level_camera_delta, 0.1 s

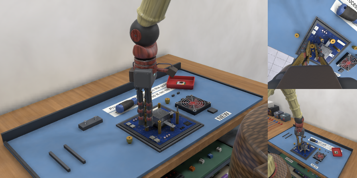R 17 526 879, 0 100 0, 25 0 97, 16. Camera 596, -2 43 90, 100 4 0

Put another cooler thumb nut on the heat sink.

R499501500499557500492
